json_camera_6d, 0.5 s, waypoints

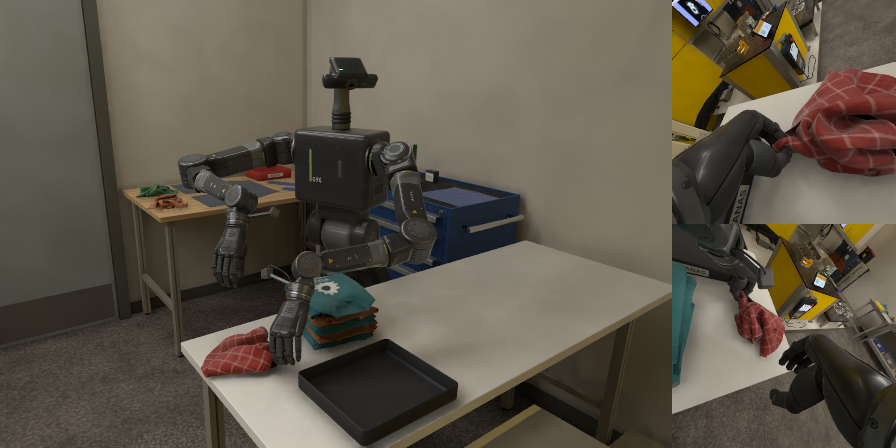R -270 149 1374, -2 96 29, -15 29 -95, 39, tips 15 20 124, 21 74 125, 4 74 125, -13 75 122, -28 76 110. L -126 318 1200, -2 96 29, 35 -26 90, 0, tips 16 -46 121, 21 -58 125, 4 -54 123, -13 -53 122, -28 -55 109. Base. Camera 1482, 2 -96 -29
{"right": {"position": [-0.270, 0.149, 1.374], "rotation": [0.989, 0.060, -0.138, -0.150, 0.289, -0.946], "gripper": 0.039, "thumb": [0.015, 0.020, 0.124], "index": [0.021, 0.074, 0.125], "middle": [0.004, 0.074, 0.125], "ring": [-0.013, 0.075, 0.122], "little": [-0.028, 0.076, 0.110]}, "left": {"position": [-0.126, 0.318, 1.200], "rotation": [-0.935, -0.118, 0.333, 0.353, -0.264, 0.898], "gripper": 0.000, "thumb": [0.016, -0.046, 0.121], "index": [0.021, -0.058, 0.125], "middle": [0.004, -0.054, 0.123], "ring": [-0.013, -0.053, 0.122], "little": [-0.028, -0.055, 0.109]}, "base": [0.000, 0.000, 0.000]}

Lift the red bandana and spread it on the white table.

{"right": {"position": [-0.270, 0.149, 1.374], "rotation": [0.989, 0.061, -0.138, -0.150, 0.289, -0.946], "gripper": 0.039, "thumb": [0.015, 0.020, 0.124], "index": [0.021, 0.074, 0.125], "middle": [0.004, 0.074, 0.125], "ring": [-0.013, 0.075, 0.122], "little": [-0.028, 0.076, 0.110]}, "left": {"position": [-0.152, 0.120, 1.162], "rotation": [-0.909, -0.140, 0.392, 0.397, -0.008, 0.918], "gripper": 0.000, "thumb": [0.018, -0.056, 0.116], "index": [0.020, -0.047, 0.121], "middle": [0.004, -0.053, 0.123], "ring": [-0.013, -0.053, 0.122], "little": [-0.028, -0.055, 0.109]}, "base": [0.000, 0.000, 0.000]}
